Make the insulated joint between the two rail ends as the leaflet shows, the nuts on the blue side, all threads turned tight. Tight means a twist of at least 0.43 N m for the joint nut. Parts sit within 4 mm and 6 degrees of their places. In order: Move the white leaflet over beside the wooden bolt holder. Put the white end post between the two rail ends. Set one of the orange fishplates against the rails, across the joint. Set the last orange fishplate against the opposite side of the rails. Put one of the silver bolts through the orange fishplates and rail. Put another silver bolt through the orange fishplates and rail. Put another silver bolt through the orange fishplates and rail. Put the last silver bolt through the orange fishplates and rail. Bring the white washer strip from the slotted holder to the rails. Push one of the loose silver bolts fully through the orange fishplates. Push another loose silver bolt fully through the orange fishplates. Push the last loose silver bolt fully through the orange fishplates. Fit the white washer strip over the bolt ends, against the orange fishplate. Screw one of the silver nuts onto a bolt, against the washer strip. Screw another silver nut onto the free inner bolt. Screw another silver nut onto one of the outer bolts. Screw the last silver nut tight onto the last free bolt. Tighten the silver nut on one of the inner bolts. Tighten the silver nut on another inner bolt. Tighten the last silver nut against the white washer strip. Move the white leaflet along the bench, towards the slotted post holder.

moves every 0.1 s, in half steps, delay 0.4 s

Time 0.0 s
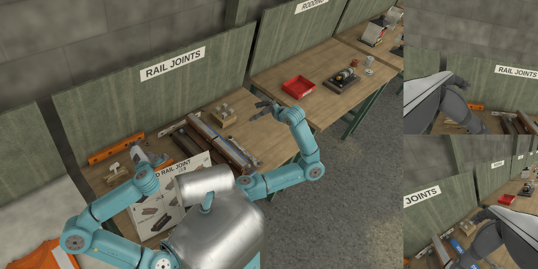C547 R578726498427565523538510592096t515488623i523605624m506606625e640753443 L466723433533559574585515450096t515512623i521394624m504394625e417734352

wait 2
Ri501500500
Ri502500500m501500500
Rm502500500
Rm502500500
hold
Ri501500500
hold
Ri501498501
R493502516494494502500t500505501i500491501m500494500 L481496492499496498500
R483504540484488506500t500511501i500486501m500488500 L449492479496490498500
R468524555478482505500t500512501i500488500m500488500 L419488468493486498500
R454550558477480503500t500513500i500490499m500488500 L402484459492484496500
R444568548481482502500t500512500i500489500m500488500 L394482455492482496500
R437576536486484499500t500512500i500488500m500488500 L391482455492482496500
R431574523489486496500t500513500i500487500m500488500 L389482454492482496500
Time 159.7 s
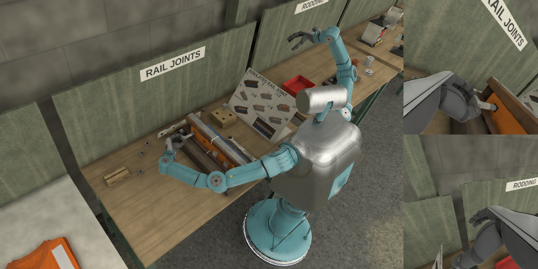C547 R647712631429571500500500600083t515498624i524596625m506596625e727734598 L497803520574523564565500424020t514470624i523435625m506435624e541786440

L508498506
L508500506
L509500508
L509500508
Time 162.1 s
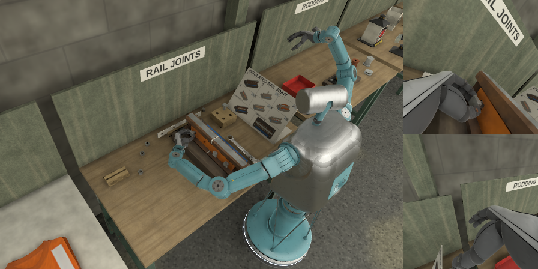C547 R647712631429571500500500600083t515498624i524596625m506596625e727734598 L509803529574523564565500424020t514470624i523435625m506435624e544789434

Li498512496m500508498
hold
Lt503481494i499511496
Lt502491498i500505499m500504499
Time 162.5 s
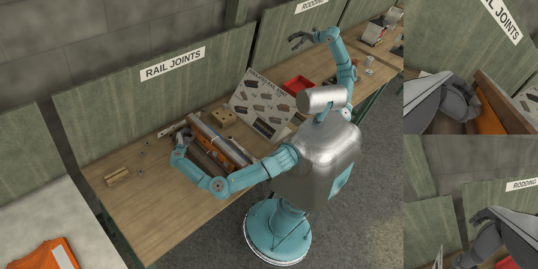C547 R647712631429571500500500600083t515498624i524596625m506596625e727734598 L511803531574523564566500424020t514470624i523435625m506435624e544788433

Lt500501500i501500500m500500499
Li500499500m500499500
Lt500501500i500498500m500498500
Lt500501500i500497500m500498500
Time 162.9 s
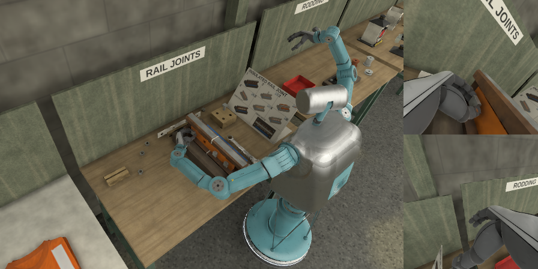C547 R647712631429571500500500600083t515498624i524596625m506596625e727734598 L511803531574523564565500424020t514470624i523435625m506435625e544788434

Lt500503500i500496500m500496500
Lt501506500i500496500m500495500
Lt501505500i500498500m500497500
Lt501503500
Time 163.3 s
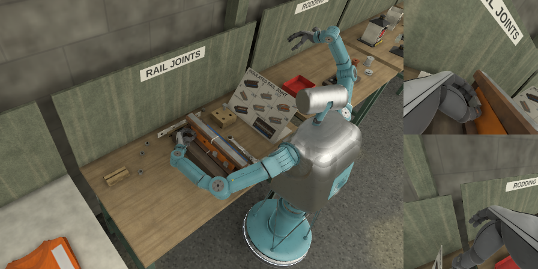C547 R647712631429571500500500600083t515498624i524596625m506596625e727734598 L511803531574523564566500424024t514473625i523433625m506433625e544788434

hold
hold
L479502481t500503500i500497500m500497500
L460498463498502501500t500504500i501496500m500496500
